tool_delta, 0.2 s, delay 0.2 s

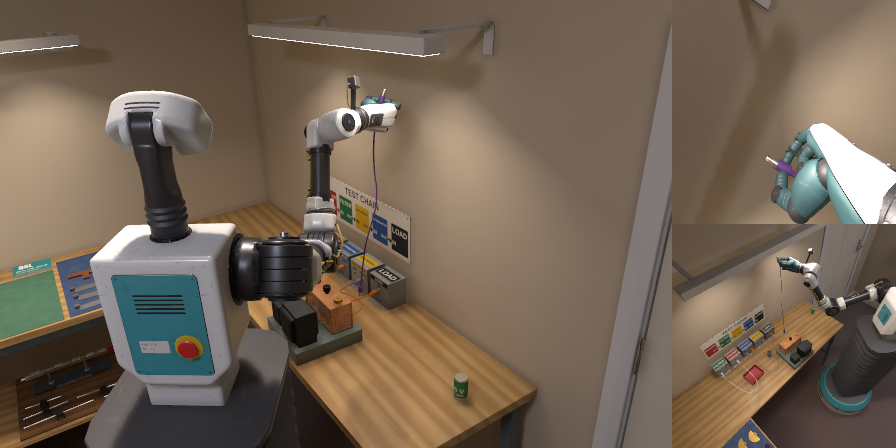R 105 298 1442, 7 -13 99, 97 23 -4, 3, tips 18 33 106, 18 58 108, 7 46 62, -10 43 55, -22 42 50. Base. Camera 997, -3 41 91, 100 6 0

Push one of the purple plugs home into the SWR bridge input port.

R500500499500500500497t501507497i502492496m500500500r500500500l500500500 B518511503
